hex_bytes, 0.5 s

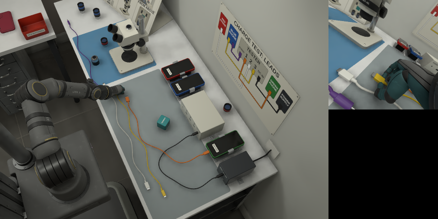R -230 1303 834, -7 97 23, 91 -3 42, 6, tips 14 25 90, 15 50 92, 6 37 62. Base. Camera 1300, 0 87 50, 100 0 0

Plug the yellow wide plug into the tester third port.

800800800800800800FFF8138817C181A77C7B08018017BC800800800
